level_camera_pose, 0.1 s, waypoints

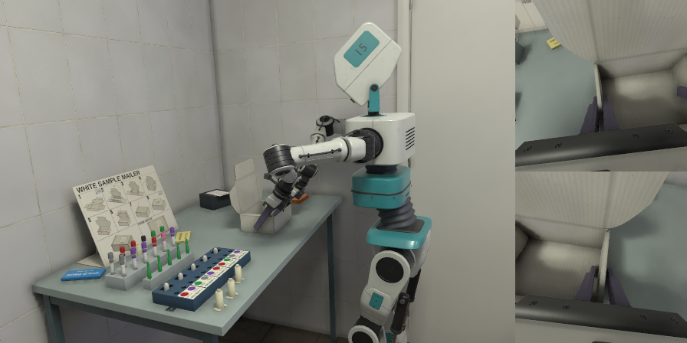R 55 537 1733, -55 80 25, 41 0 91, 26. L -32 526 1542, -55 80 25, 41 0 91, 9. Base. Camera 559, -1 19 98, 100 6 0
R514634683445580525541500591026 L492631636445580525541500591009 B500500500

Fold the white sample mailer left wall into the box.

R514619683445579525541500591026 L492632636446580525542500591000
